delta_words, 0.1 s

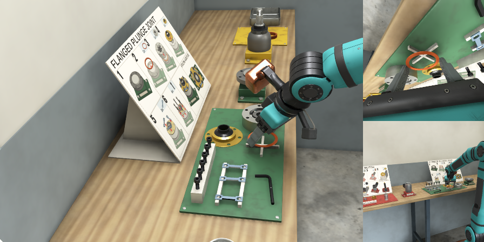R 156 584 883, -36 85 39, -73 0 -68, 72. Camera 1427, -4 51 86, 100 8 0

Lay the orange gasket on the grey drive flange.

R right 2 up 34 away 43 tipaway 0 close 2
